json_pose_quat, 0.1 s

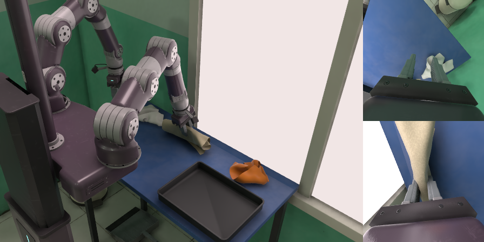R 540 -27 59, 28 0 -96, -96 -1 -28, 23. L 416 283 152, 0 0 -100, 86 51 0, 41. Base. Camera -444 -913 1041, 60 56 -58, 69 -72 1
{"right": {"position": [0.540, -0.027, 0.059], "rotation": [0.098, -0.703, 0.698, -0.100], "gripper": 0.023}, "left": {"position": [0.416, 0.283, 0.152], "rotation": [0.001, 0.493, 0.870, 0.001], "gripper": 0.041}, "base": [0.000, 0.000, 0.000]}

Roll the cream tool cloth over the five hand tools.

{"right": {"position": [0.545, -0.027, 0.058], "rotation": [0.101, -0.702, 0.697, -0.103], "gripper": 0.018}}
